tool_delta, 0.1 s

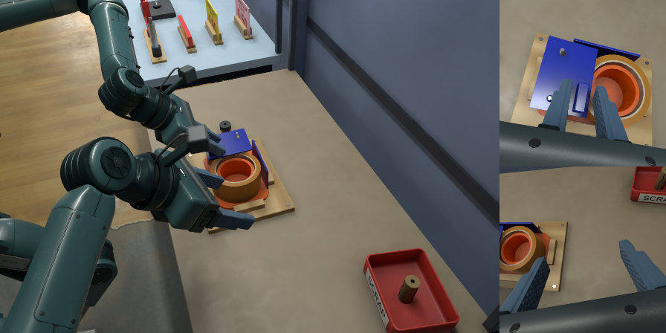R -44 448 394, 62 69 38, 52 0 -85, 80. L -83 524 607, 66 73 18, 29 -2 -96, 26. Base. Camera 617, -2 69 72, 100 3 0

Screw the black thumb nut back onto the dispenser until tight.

L512500486 B500500500
